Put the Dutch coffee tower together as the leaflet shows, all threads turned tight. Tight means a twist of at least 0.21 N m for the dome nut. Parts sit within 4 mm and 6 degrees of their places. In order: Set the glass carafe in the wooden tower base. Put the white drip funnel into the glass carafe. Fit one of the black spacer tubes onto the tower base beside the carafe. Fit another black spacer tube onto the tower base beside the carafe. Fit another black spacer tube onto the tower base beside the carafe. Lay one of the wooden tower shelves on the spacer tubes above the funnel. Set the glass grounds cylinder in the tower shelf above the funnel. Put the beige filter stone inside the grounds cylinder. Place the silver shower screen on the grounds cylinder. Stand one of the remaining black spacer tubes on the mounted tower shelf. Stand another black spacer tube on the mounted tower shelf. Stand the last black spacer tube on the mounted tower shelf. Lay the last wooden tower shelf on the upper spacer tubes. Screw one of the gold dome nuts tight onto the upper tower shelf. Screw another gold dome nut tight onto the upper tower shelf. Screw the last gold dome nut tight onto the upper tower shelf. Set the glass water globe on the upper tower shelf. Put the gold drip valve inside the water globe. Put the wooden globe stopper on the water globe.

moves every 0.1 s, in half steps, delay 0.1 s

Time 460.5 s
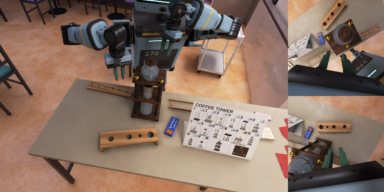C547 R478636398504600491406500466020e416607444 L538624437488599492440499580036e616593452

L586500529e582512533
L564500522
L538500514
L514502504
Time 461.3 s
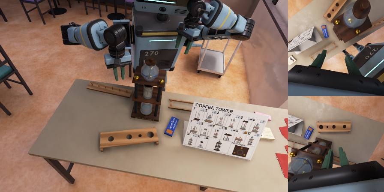C547 R478636398504600491406500466020e416607444 L558624444489599492440500580060e635596459

hold
hold
hold
hold
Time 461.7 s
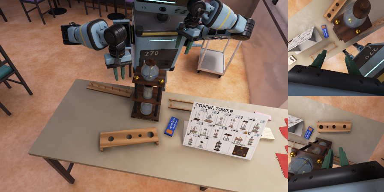C547 R478636398503600491406500466020e416607444 L558624444489599492440500580060e635596459

hold
hold
hold
hold
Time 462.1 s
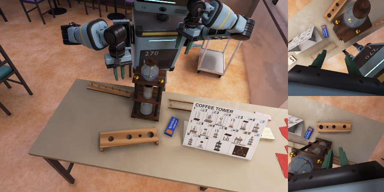C547 R478636398503599491406500466020e416607444 L558624444489599492440500580060e635596459

done
